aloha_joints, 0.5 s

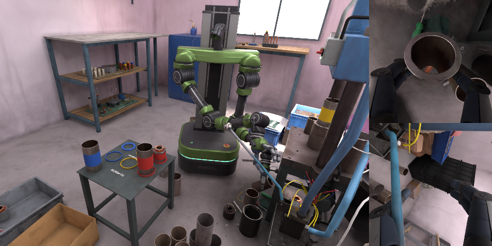R joints -44 50 68 -28 -94 8, 722 246 527, 91 25 -33, 19 44 87, 80, tips 0 -49 146, 12 47 147, -12 48 146. L joints 28 -12 109 26 -65 130, 425 362 159, 4 9 -100, 96 -28 1, 62, tips 0 40 145, 12 -39 147, -12 -38 147. Torso joints 10. Base. Camera 1541 -83 1119, -89 -7 -45, -10 99 4
[0.484, -0.211, 1.908, 0.458, -1.138, 2.261, 0.49, 0.000, 0.040, 0.145, 0.012, -0.039, 0.147, -0.012, -0.038, 0.147, -0.776, 0.866, 1.193, -0.492, -1.645, 0.138, 0.63, 0.000, -0.049, 0.146, 0.012, 0.047, 0.147, -0.012, 0.048, 0.146, 0.010, 0.000, 0.000, 0.000]

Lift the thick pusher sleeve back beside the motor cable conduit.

[0.494, -0.116, 2.263, 0.753, -1.684, 2.313, 0.38, 0.000, 0.004, 0.134, 0.012, -0.009, 0.140, -0.012, -0.008, 0.139, -0.780, 0.887, 1.170, -0.488, -1.640, 0.159, 0.51, 0.000, -0.038, 0.147, 0.012, 0.047, 0.147, -0.012, 0.047, 0.147, 0.011, 0.000, 0.000, 0.000]
